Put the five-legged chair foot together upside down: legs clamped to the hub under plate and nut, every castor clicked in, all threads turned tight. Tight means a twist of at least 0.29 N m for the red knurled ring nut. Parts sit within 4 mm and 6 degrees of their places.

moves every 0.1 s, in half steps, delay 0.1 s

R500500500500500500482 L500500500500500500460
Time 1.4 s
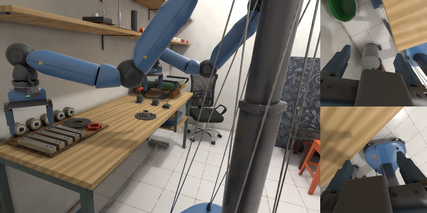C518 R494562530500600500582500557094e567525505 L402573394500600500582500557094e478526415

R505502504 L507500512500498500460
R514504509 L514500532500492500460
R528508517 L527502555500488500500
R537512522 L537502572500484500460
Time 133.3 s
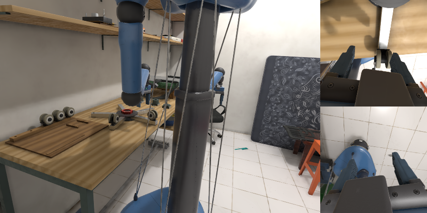C518 R609597592500600500600500497076e564560530 L476594549501600500564499577077e471560473

L380504483500532500500
L379502478498532501500
L379502473498532501500
L379502470498532501500
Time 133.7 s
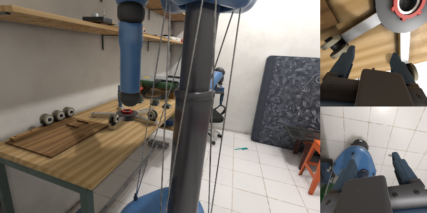C518 R609597592500600500600500497076e564560530 L449594545502600499580499559077e469560472

L380502464498532501500
L380502461498532501500
L383500459497532503500
L383498459497532503500
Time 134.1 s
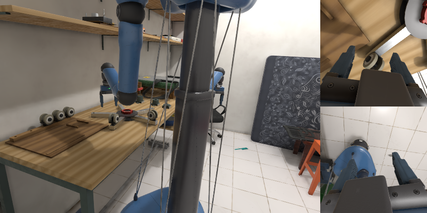C518 R609597592500600500600500497076e564560530 L423595537502600498592499538077e465560475

L383500459498532501500
L382500457498532501500
L382500457498532501500
L380500459497532503500
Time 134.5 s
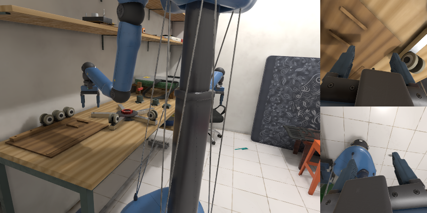C518 R609597592500600500600500497076e564560530 L397595528501600497599499515077e455558480

L382502460497532503500
L383502459498532501500
L382500457498532501500
L382500457498532501500
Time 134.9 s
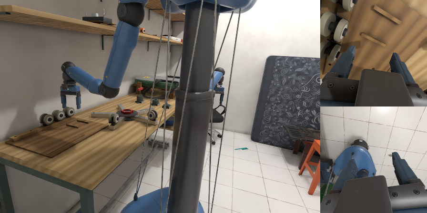C518 R609597592500600500600500497076e564560530 L372595519500600496600499490077e440554484

L389502462500530503500
L402506466500526503500
L433518478498518501500
L464526488498510501500
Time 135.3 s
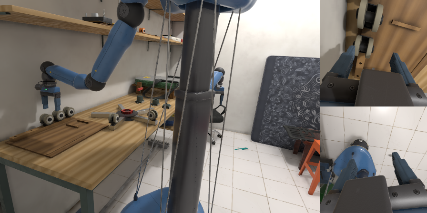C518 R609597592500600500600500497076e564560530 L348596510499600496595499468077e423545485

L486520496
L494506499
L498500501500500503500
hold
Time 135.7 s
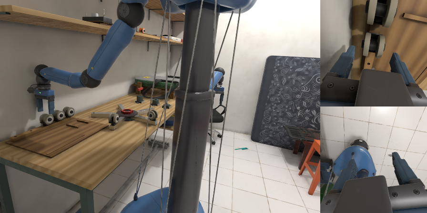C518 R609597592500600500600500497076e564560530 L343599508499600495593499464077e419543485

hold
L500518500
L500536500
L500546500
